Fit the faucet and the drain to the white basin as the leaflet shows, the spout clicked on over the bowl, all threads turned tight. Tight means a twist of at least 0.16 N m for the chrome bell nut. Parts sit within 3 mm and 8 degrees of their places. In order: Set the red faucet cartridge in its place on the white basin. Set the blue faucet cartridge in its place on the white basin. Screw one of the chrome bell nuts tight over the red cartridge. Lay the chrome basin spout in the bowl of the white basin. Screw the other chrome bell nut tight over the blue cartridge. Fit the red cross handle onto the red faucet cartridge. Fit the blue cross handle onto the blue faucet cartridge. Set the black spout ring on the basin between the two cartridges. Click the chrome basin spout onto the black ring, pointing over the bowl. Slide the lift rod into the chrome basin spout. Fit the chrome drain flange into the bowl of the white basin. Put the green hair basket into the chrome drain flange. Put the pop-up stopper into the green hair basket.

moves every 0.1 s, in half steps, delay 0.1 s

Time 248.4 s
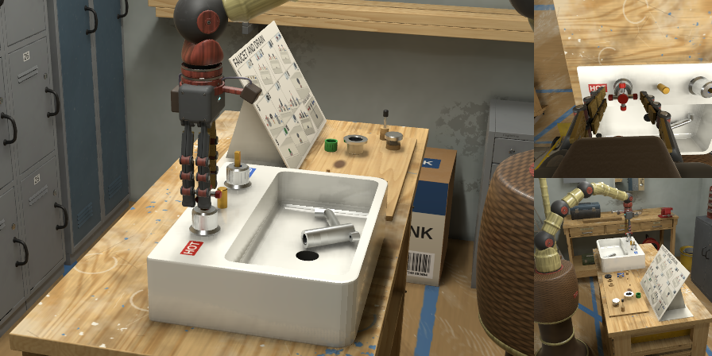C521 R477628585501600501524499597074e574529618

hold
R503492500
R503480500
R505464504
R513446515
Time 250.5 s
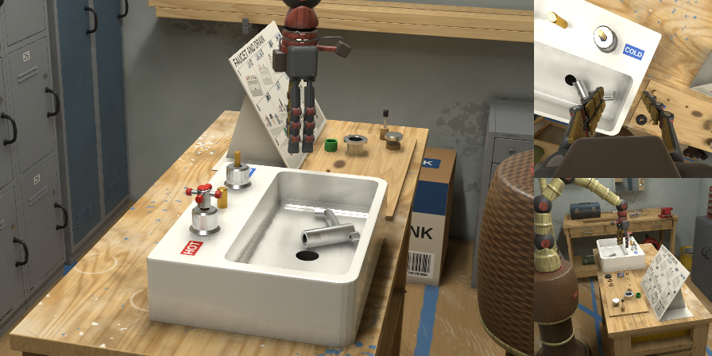C521 R519628649499600499485501599076e608502648

R557540585502484499500
R559546583502484499500
R555548581503482500500
R553554575503484500500
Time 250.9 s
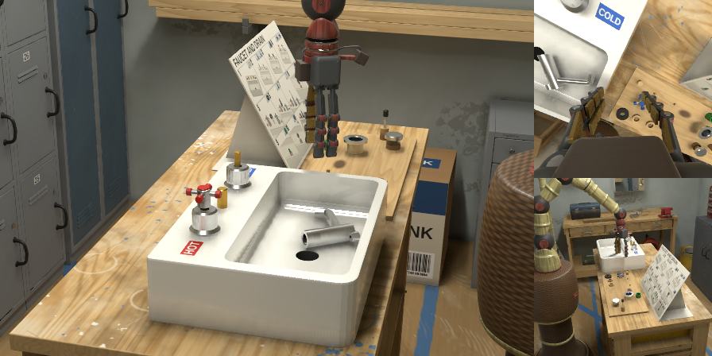C521 R530637668500600499473501596076e612502654

R548556569502486499500
R538556554502490499500
R526550538
R517538520501498502500
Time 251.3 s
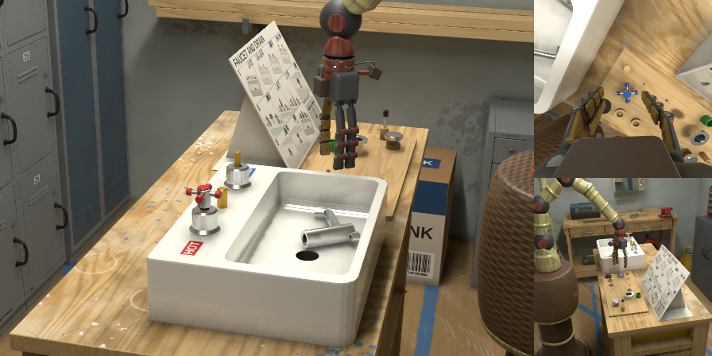C521 R540650682500600499463501593076e610505661

R507524507
R504510502
hold
hold
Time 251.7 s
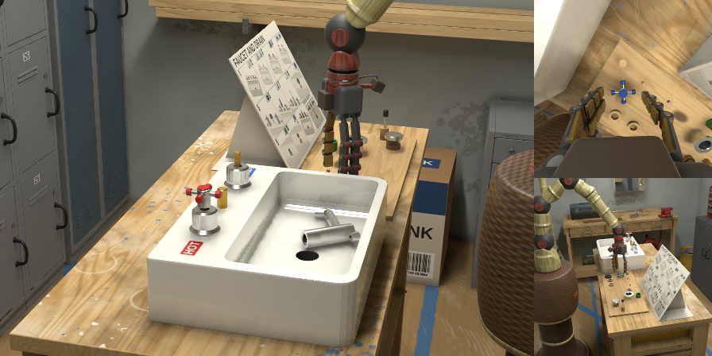C521 R542656685500600499462500593076e608507663

R503498500
R504508502
R505518504500502500500
R504528502
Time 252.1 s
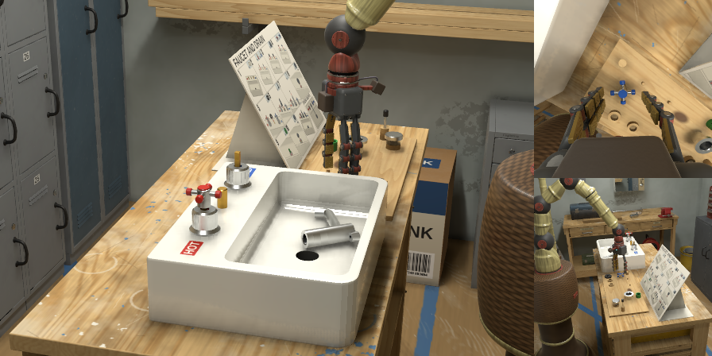C521 R542658685500600500462500593076e607508663

R503530500
R503526500
R504518499
hold
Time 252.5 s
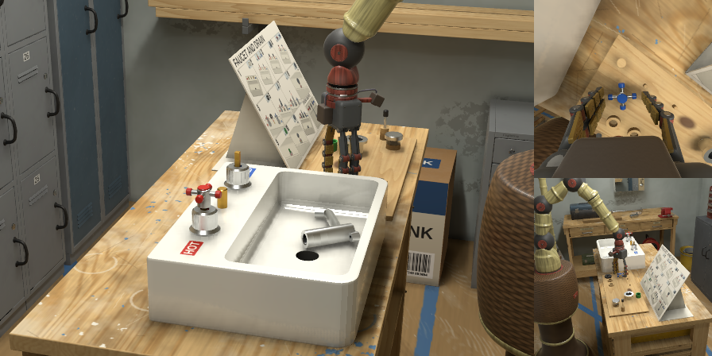C521 R542664685500600500463500593076e603511665

hold
R503496500
R503496500500500500472
hold
hold
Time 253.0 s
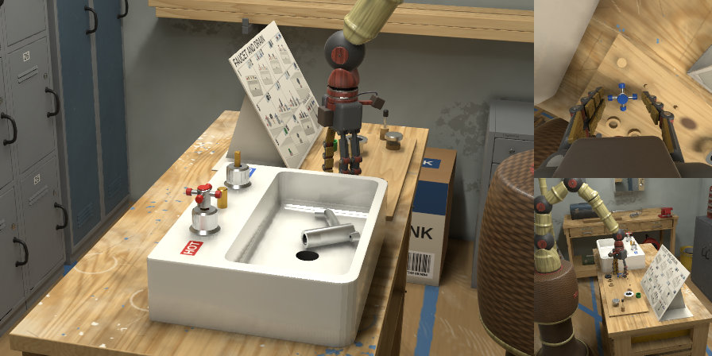C521 R542665685500600500463500593076e603511665

R503498500
hold
hold
hold
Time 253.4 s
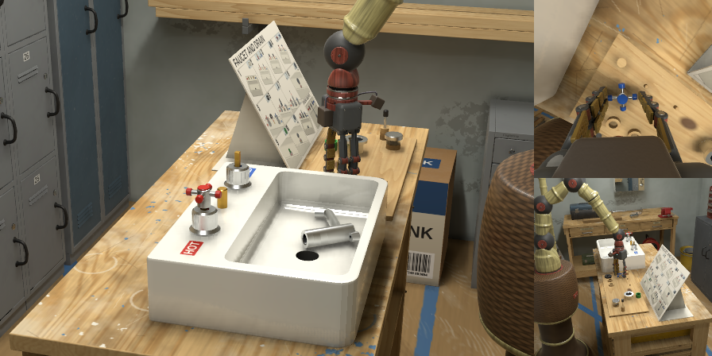C521 R542665685500600500463500593059e602511665

hold
hold
hold
hold
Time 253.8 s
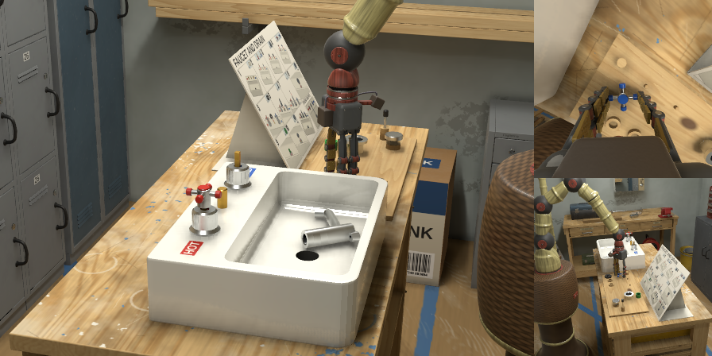C521 R542665685500600500463500593057e602511665

hold
R503480500
R500462497
R487438485500504500500
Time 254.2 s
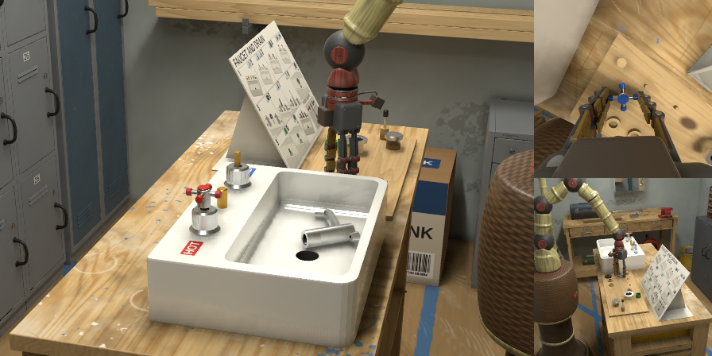C521 R542664685500600500463500593057e603511665

R474424470500510500500
R455418456500518500500
R446422448500522500500
R441428444499526498500
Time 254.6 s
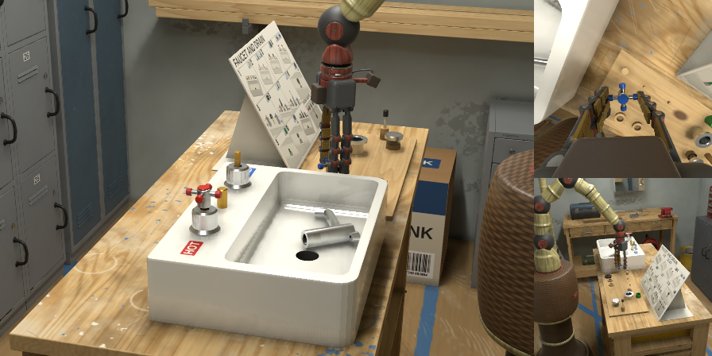C521 R537650680499600500470500595057e608505660

R439430440497526500500
R439434438498526501500
R436436437500526503500
R435440436498526501500
